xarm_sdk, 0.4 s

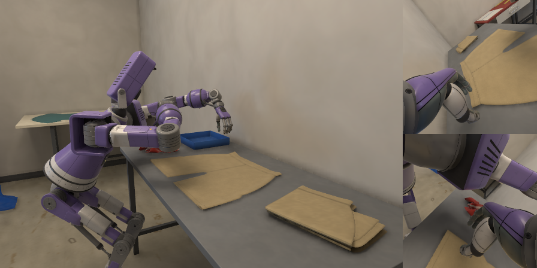R 284 127 915, 0 0 -100, -46 89 0, 50, tips 15 15 124, 21 79 125, 4 79 125, -12 80 122. L 632 283 943, 0 0 -100, -53 85 0, 50, tips 15 -15 124, 21 -79 125, 4 -79 125, -12 -80 122. Base. Camera 593 -1268 1273, -5 97 -22, 100 5 -1
right.set_servo_cartesian([284.4, 126.8, 915.4, -180.0, 0.0, -152.5])
right.set_gripper_position(441)
right.move_thumb(15.1, 14.6, 124.3)
right.move_index(21.0, 79.4, 125.4)
right.move_middle(4.0, 79.3, 125.2)
right.move_ring(-12.4, 80.2, 121.7)
left.set_servo_cartesian([632.3, 283.1, 942.9, 179.8, -0.1, -148.3])
left.set_gripper_position(441)
left.move_thumb(15.2, -14.5, 124.3)
left.move_index(20.9, -79.4, 125.4)
left.move_middle(4.1, -79.3, 125.2)
left.move_ring(-12.4, -80.3, 121.6)
base.move(0.0, 0.0, 0.0)

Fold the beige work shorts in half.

right.set_servo_cartesian([280.4, 129.9, 912.2, -180.0, 0.0, -149.5])
right.set_gripper_position(442)
right.move_thumb(15.1, 15.0, 124.4)
right.move_index(21.0, 79.6, 125.4)
right.move_middle(4.1, 79.0, 125.4)
right.move_ring(-12.5, 80.0, 121.7)
left.set_servo_cartesian([639.5, 279.1, 942.7, 180.3, 0.0, -149.3])
left.move_thumb(15.2, -15.0, 124.4)
left.move_index(20.9, -79.6, 125.4)
left.move_middle(4.1, -78.9, 125.3)
left.move_ring(-12.4, -80.1, 121.6)
base.move(-0.3, 0.1, 0.0)
